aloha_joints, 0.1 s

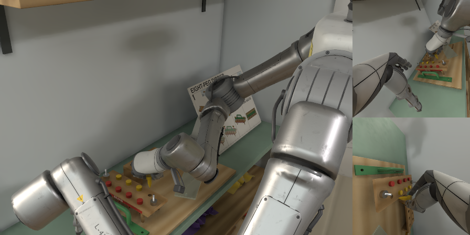R joints 56 11 -93 101 8 -109 65, 523 48 137, 25 -58 -77, 92 39 0, 5, tips 16 36 134, 17 66 136, 7 49 68, -11 46 60. L joints 4 45 3 118 85 -69 -31, 533 312 219, 12 -34 -93, -55 76 -34, 104, tips 9 10 133, 25 -112 135, 7 -113 135, -11 -113 131. Torso joints 902. Camera 44 778 759, 42 -79 -44, -88 -48 2
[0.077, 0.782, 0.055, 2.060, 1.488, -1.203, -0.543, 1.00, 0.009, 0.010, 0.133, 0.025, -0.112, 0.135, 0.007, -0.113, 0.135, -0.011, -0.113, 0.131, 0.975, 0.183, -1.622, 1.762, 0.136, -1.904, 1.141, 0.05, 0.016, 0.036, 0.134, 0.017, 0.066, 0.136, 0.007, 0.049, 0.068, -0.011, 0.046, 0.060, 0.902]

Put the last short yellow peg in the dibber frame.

[0.078, 0.783, 0.056, 2.063, 1.488, -1.204, -0.539, 1.00, 0.009, 0.010, 0.133, 0.025, -0.112, 0.135, 0.007, -0.113, 0.135, -0.011, -0.113, 0.131, 0.971, 0.165, -1.649, 1.721, 0.134, -1.895, 1.149, 0.00, 0.017, 0.047, 0.131, 0.018, 0.056, 0.132, 0.007, 0.048, 0.068, -0.011, 0.046, 0.061, 0.900]
